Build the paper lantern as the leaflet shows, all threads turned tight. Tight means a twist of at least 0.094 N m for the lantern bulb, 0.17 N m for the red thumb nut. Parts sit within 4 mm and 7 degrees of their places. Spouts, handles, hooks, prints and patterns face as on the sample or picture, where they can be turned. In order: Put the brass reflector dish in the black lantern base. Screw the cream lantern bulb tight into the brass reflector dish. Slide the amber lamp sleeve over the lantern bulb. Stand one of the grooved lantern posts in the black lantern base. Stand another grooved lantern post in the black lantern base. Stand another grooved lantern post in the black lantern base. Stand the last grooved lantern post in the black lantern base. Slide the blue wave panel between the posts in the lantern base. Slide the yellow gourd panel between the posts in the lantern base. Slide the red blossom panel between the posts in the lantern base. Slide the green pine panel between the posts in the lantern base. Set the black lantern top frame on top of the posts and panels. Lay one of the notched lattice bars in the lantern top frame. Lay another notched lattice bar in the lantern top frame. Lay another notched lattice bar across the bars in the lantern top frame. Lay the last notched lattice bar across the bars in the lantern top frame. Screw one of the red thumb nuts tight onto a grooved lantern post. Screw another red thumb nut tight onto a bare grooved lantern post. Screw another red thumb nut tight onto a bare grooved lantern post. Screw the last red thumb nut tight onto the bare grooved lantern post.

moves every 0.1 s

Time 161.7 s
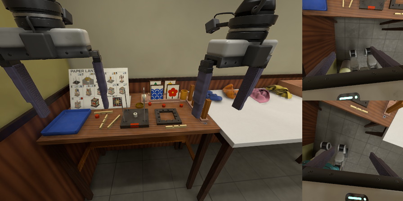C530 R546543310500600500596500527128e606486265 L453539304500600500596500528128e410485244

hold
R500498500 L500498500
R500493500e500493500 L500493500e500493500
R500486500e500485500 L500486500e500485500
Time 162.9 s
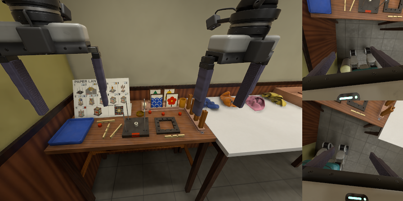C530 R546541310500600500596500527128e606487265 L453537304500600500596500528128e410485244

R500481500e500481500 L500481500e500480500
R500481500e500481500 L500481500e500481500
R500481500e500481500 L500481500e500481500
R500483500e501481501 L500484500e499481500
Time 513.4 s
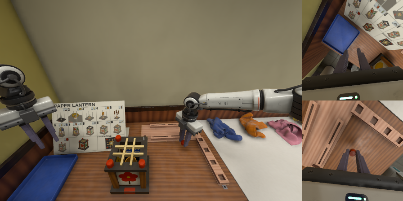C530 R542622347500600501553500415024e599532302 L401588318500600499565500576032e381525246

R463464491499466500500e481483508
R464464492500465500500e481484507
R464466492500464500500e479486507
R464467492499463500500e477487507
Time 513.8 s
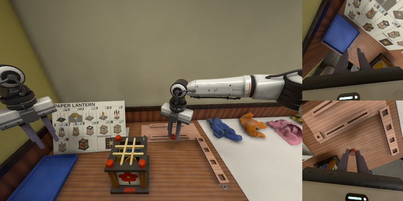C530 R525606343500600500589500455024e591524305 L401588318500600499565500576032e381525246

R465470492499462500500e478489506
R466473492500462500500e477491506
R464475492500465500500e473491506
R460476492500468500500e468491506
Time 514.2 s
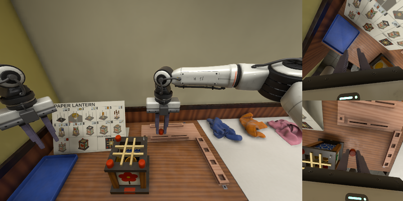C530 R509594339500600500600499510024e579520308 L401588318500600500565500576032e381525246

R457483491500466500500e467494505
R458491490500464500500e465499505
R463497491499467501500e469502504
R471499493500473501500
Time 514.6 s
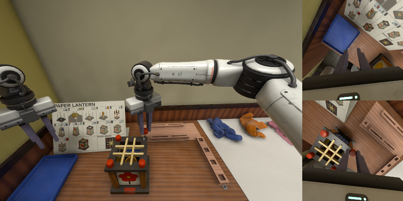C530 R492590335500600500582500557024e564519310 L401588318500600499565500576032e381525246

R484500497500485500500
R495501499500495500500
hold
hold
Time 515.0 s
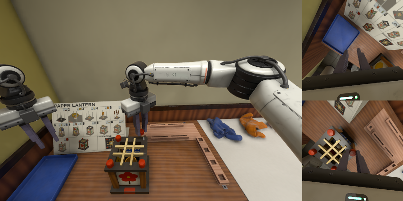C530 R489590334500600500576500564024e560519311 L401588318500600500565500576032e381525246

R504502496
R507504492
R506505493
R504506496
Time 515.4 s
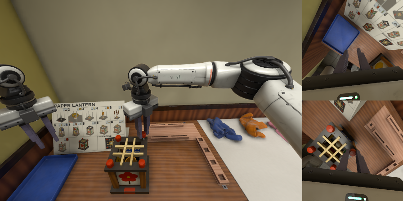C530 R491592332500600500577500564024e563519311 L401588318500600500565500576032e381525246

R502508498
R501507499
hold
R500502500
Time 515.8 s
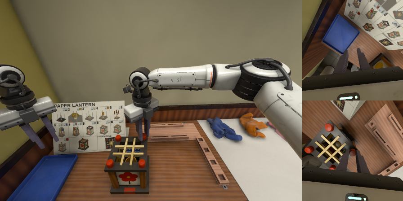C530 R492594331500600500577500564024e564520311 L401588318500600500565500576032e381525246

hold
hold
R500503500
R500505500500504500500
R500504500500524500500
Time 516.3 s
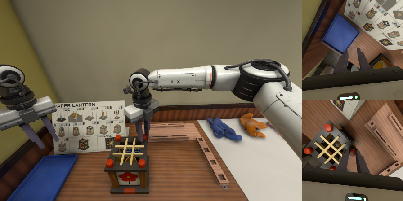C530 R492595331500600500578500562024e564521311 L401588318500600500565500576032e381525246

R500502500500544500500
R499501500500553500500e498492498
R499501500500555500500
R499501501500555500500
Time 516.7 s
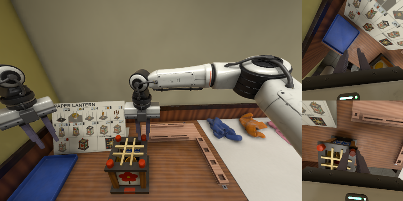C530 R492596331500600500600500492024e563519310 L401588318500600500565500576032e381525246

R500501501500555500500
R500501501500555500500e498490497
R500501501500555500500
R500501501500555500500
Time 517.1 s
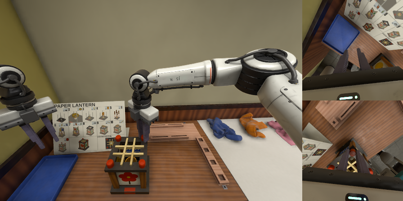C530 R492596331500600500560500420024e562515309 L401588318500600500565500576032e381525246

R500501501500555500500
R500501501500555500500e496489496
R500501501500554500500
R500501501500554499500
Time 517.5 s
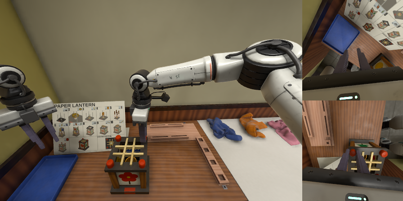C530 R492596332499600500480500402024e561511308 L401588318500600500565500576032e381525246

R500501501500555499500
R500501500500555500500
R500501500501555500500e495487493
R500501500500555500500
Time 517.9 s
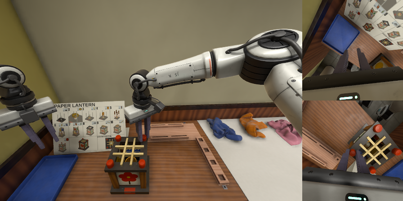C530 R492596331500600500413500450024e559506306 L401588318500600500565500576032e381525246

R500501500500555500500
R500501500500555500500e495493497
R500501500500554500500
R500501500500554500500e498499499
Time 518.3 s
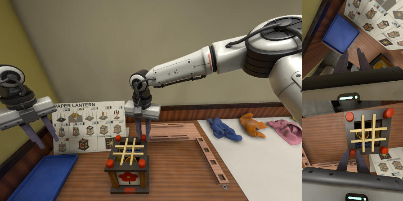C530 R492596332499600500405499531024e557502304 L401588318500600500565500576032e381525246

R500501500500555499500e499501500
R500501500500555500500e500502501
R500501500500552500508
R500501500499537500500
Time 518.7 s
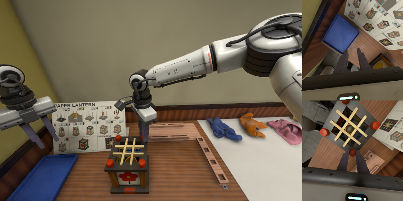C530 R492595331500600500459500591024e557502303 L401588318500600500565500576032e381525246

R500501500500520500500
R500501500500509500500
hold
hold
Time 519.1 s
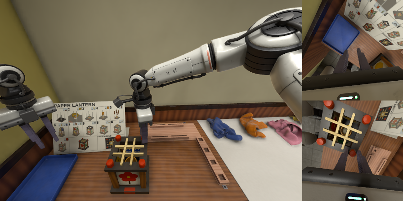C530 R492596331500600500477500597032e556501303 L401588318500600500565500576032e381525246

hold
hold
hold
R500499500500476500500
R499499500500453500500
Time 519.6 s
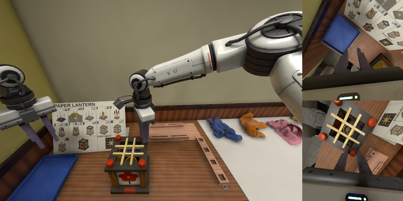C530 R492595331500600500453500588032e557502303 L401588318500600500565500576032e381525246

R499500500500446500500
R500500500500446500500
R500500500500445500500
R500500500500445500500
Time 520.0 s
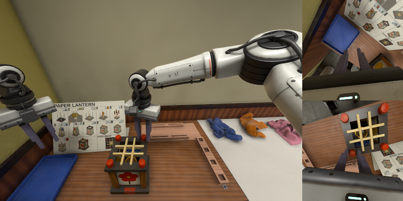C530 R492595331500600500403500524032e559508306 L401588318500600500565500576032e381525246

R500500501500445501500
R500500500500445501500
R500500500500445500500e503507503
R500500500500446500500
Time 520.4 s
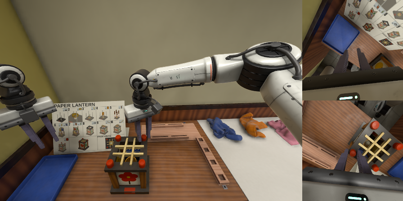C530 R492595331500600500418500443032e562512308 L401588318500600500565500576032e381525246

R499500500500446500500
R500500500500445500500
R500500500500445500500
R500500500500445500500e503507502
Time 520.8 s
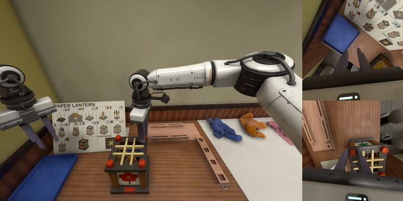C530 R492596331500600500488500401032e563517310 L401588318500600500565500576032e381525246

R500500500500445501500
R500500500500445500500
R500500500500445500500e501505501
R500500500500446500500
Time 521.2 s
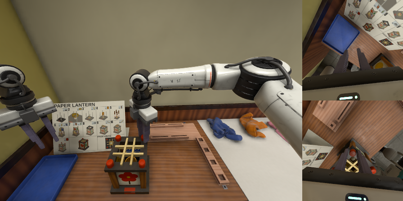C530 R492595331500600500566500425032e564520311 L401588318500600499565500576032e381525246

R500499500500446500500
R500500499500445500500
R500500500500445500500
R500500500500445500500e500503501
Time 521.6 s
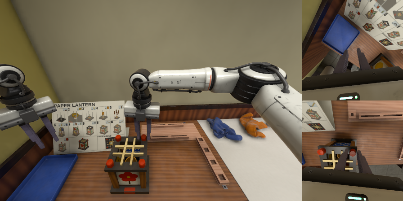C530 R492595331500600500600500500032e564523311 L401588318500600500565500576032e381525246

R500500500500445500500
R500500500500448500496
R500500500500463500500
R500500500500480500500
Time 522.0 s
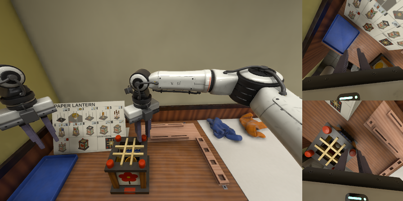C530 R492595331500600500579500561028e564525312 L401588318500600500565500576032e381525246

R500500500500492500500
R500500500500498500496
hold
R500500500500500500496
hold
R500500500500500500496
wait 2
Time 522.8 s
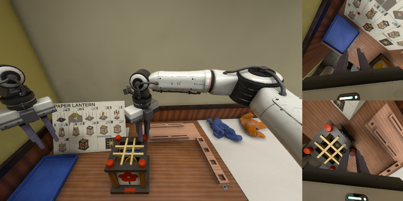C530 R492595331500600500577500564023e564525312 L401588318500600500565500576032e381525246

R500500500500524500500
R500500500500547500500
R500500500500554500506e499491498
R500500500500554500500
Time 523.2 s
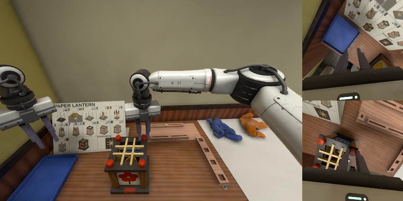C530 R492595331500600500599500513023e564523311 L401588318500600500565500576032e381525246

R500500500500555500500
R500500500500555500500
R500500500500555499500
R500500500500555500500e497491498
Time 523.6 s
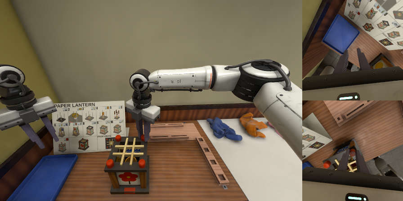C530 R492595331500600500576500434023e564521311 L401588318500600500565500576032e381525246

R500500500500555500500
R500500500500555500500
R500500500500555500500
R500500500500554500500
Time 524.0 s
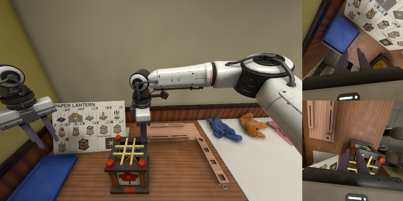C530 R492595331500600500501500400023e563517310 L401588318500600500565500576032e381525246

R500500500500554500500e497490497
R500500500500555500500
R500500500500555500500
R500500500500555500500
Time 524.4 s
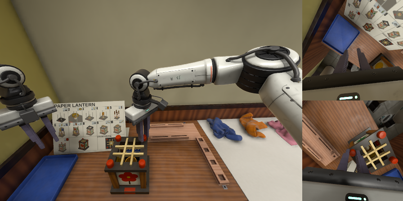C530 R492595331500600500426500433023e562514309 L401588318500600500565500576032e381525246

R500500500500555500500e495489496
R500500500500555500500
R500500500500555500500
R500500500500555500500
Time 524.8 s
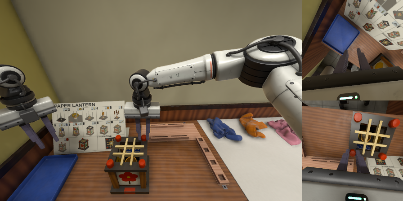C530 R492595331500600500401500511023e561509307 L401588318500600500565500576032e381525246

R500500500500555500500
R500501500500555500500e493487494
R500501500500555500500
R500501500500551500510
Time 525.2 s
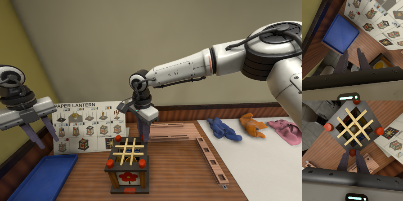C530 R492596331500600500442500582023e558504305 L401588318500600500565500576032e381525246

R500500500500536500509
R500500500500520500500
R500500500500509500500
hold
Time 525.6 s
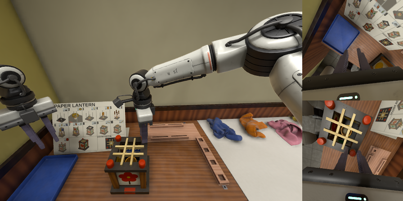C530 R492596331500600500477500597032e557502303 L401588318500600499565500576032e381525246

hold
hold
hold
R500500500500477500500
R500501500500453500500
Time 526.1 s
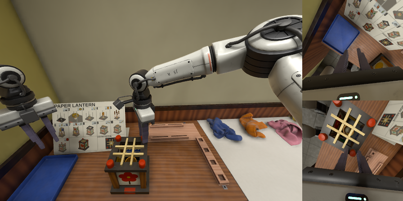C530 R492596331500600500453500589032e557503304 L401588318500600500565500576032e381525246

R500501500500446500500
R500500500500445500500
R500499500500445500500
R500500501500446500500e504508503
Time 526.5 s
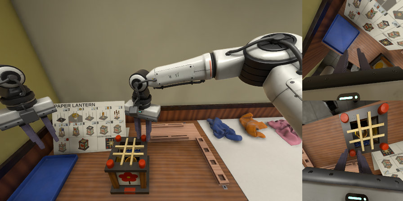C530 R492596331500600500403500524032e560509307 L401588318500600500565500576032e381525246

R500500500500445500500
R500500500500445500500
R500500500500445501500
R500500500500445500500
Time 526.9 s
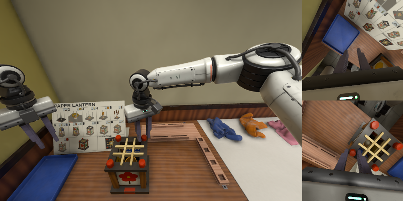C530 R492595331500600500418500443032e562513308 L401588318500600500565500576032e381525246

R500500500500445500500
R499500500500446500500e502506502
R500501500500446500500
R500500500500445500500
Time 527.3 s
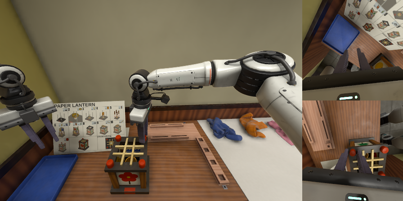C530 R492596331500600500488500401032e563516310 L401588318500600500565500576032e381525246

R500500500500445500500
R500500500500445500500
R500500500500445500500e502505501
R500500500500445500500
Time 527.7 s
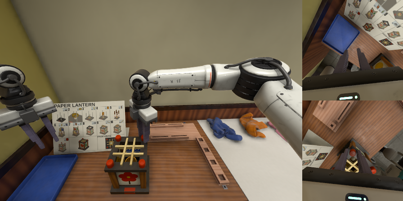C530 R492595331500600500566500425032e564520311 L401588318500600499565500576032e381525246

R500500500500445500500
R500500500500446500500
R500500500500446500500e501504501
R500500500500445500500
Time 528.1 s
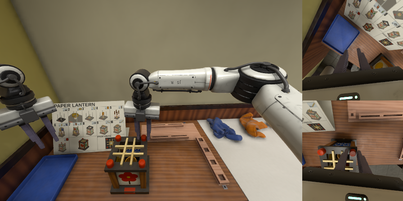C530 R492595331500600500600500499032e564523311 L401588318500600500565500576032e381525246

R500501500500445500500
R500501500500448500496
R500500500500463500500
R500500500500480499500
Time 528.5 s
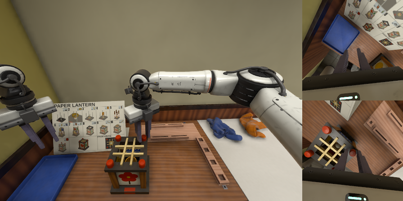C530 R492596331500600500580500561032e565526312 L401588318500600500565500576032e381525246

R500500500500492500500
R500500500500498500496
hold
R500500500500500500496
hold
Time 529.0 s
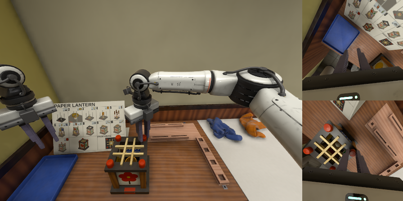C530 R492596331500600500577500564024e564526312 L401588318500600500565500576032e381525246

R500500500500500500496
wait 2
R500500500500523500500e499494499
R500500500500547500500
R500500500500554500500
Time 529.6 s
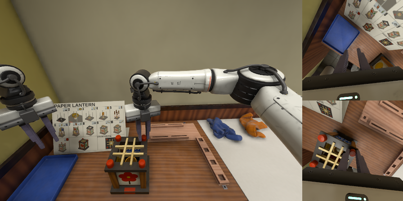C530 R492596331500600500597500523024e564524312 L401588318500600500565500576032e381525246

R500500500500554500500
R500500500500555500500
R500500500500555500500e498492498
R500500500500555500500
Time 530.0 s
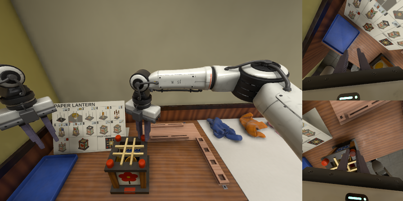C530 R492595331500600500582500443024e564521311 L401588318500600499565500576032e381525246

R500500500500555500500
R500500500500555500500
R499500500500555500500e497491498
R499500500499555500500
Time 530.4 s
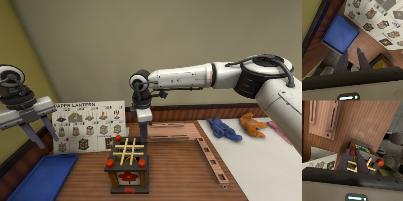C530 R492596331500600500512500401024e563519310 L401588318500600500565500576032e381525246

R499500500499555500500
R500500500500555500500
R500500500500555500500e499489496
R499500500500555500500
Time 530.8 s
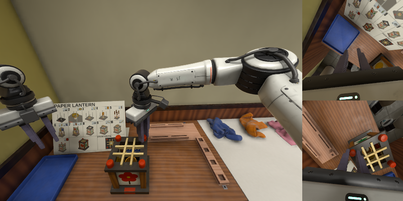C530 R492596331500600500433500425023e562515309 L401588318500600499565500576032e381525246

R499500500500555500500
R500500500500554500500
R500500500500554500500
R500500500500555500500
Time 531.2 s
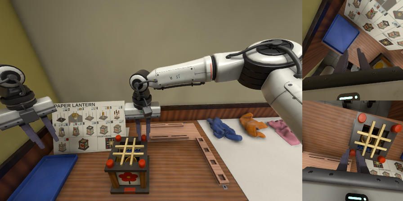C530 R492596331500600500400500500023e561511308 L401588318500600500565500576032e381525246

R500500500500555500500e494487494
R500500500500555500500
R500500500500555500500
R500500500500555500500
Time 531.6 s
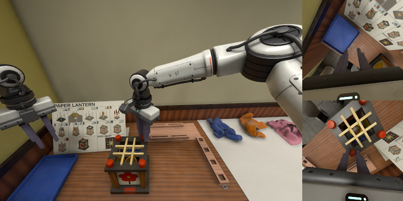C530 R492596331499600500434500575023e559506305 L401588318500600500565500576032e381525246

R500500500500552500510
R500500500500537500508
R500500500500520500500
R500500500500508500500
